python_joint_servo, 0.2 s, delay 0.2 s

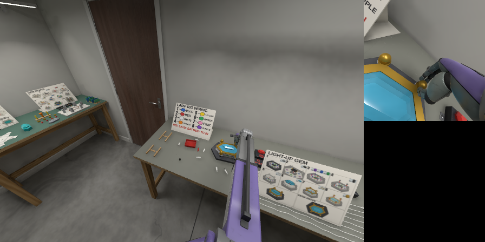R joints 39 85 202 7 -48 -12, 683 -470 940, 0 0 -100, 86 -50 0, 17, tips 15 32 121, 24 63 122, 6 65 123, -8 30 74, -17 31 66. Torso joints 706. Base. Camera 42 151 1703, 80 -17 -57, -21 -98 0
arm.servo_j([0.679, 1.476, 0.202, 0.126, -0.839, -0.206])
arm.gripper.move(0.017)
arm.move_thumb(0.015, 0.032, 0.121)
arm.move_index(0.024, 0.063, 0.122)
arm.move_middle(0.006, 0.065, 0.123)
arm.move_ring(-0.008, 0.030, 0.074)
arm.move_little(-0.017, 0.031, 0.066)
torso.move(0.706)
base.move(0.000, 0.000, 0.000)

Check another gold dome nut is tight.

arm.servo_j([0.602, 1.477, 0.203, -0.303, -0.896, 0.527])
arm.gripper.move(0.000)
arm.move_thumb(0.019, 0.063, 0.105)
arm.move_index(0.022, 0.050, 0.118)
arm.move_middle(0.005, 0.047, 0.114)
arm.move_ring(-0.008, 0.029, 0.068)
arm.move_little(-0.016, 0.031, 0.059)
